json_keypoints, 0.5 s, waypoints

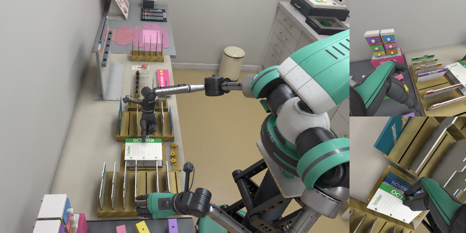R 550 -282 51, 10 77 -63, -13 -62 -77, 0, tips 15 40 125, 24 53 126, 6 54 125, -10 43 56, -22 42 51. L 547 114 170, 0 -56 -83, -100 0 -1, 96, tips 15 12 123, 21 -106 124, 4 -106 125, -13 -107 122, -28 -104 102. Base. Camera 640 631 1001, -18 -73 -65, -98 16 9
{"right": {"points": [537.8, -374.2, 126.3, 551.3, -275.7, 58.3, 548.8, -288.1, 42.8], "thumb": [15.2, 40.3, 125.2], "index": [24.4, 52.7, 126.3], "middle": [6.5, 54.5, 125.3], "ring": [-10.0, 43.1, 56.1], "little": [-21.9, 41.5, 50.9]}, "left": {"points": [546.7, 181.2, 270.0, 489.3, 114.3, 170.0, 605.3, 114.1, 170.9], "thumb": [15.0, 12.0, 123.1], "index": [21.1, -105.7, 124.2], "middle": [4.0, -106.2, 125.3], "ring": [-12.6, -106.9, 121.5], "little": [-28.1, -104.4, 102.2]}, "base": [0.0, 0.0, 0.000]}

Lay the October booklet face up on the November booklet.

{"right": {"points": [539.2, -374.8, 116.8, 551.4, -276.4, 48.5, 549.1, -288.8, 33.0], "thumb": [18.4, 57.6, 119.0], "index": [21.9, 43.5, 122.8], "middle": [5.3, 46.5, 121.4], "ring": [-10.1, 43.4, 56.0], "little": [-21.5, 41.5, 50.8]}, "left": {"points": [546.6, 181.1, 270.1, 489.2, 114.3, 170.1, 605.2, 114.1, 171.0]}, "base": [-0.1, 0.0, 0.000]}
